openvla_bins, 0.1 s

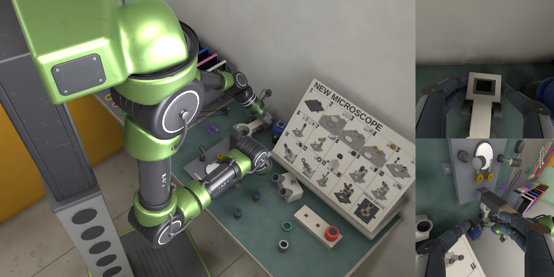R 145 53 1378, -10 -17 98, -67 -72 -19, 50, tips 0 -34 145, 12 33 146, -12 33 146. L 230 -83 1644, 41 32 85, 56 65 -51, 42, tips 0 29 144, 12 -30 146, -12 -30 146. Base. Camera 1991, 0 -63 -78

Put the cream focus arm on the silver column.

128 131 128 134 134 159 102 128 128 128 128 128 128 128 128 128 128 126 125 126 129 127 55 128 128 128 128 128 128 128 128 128 128 128 128
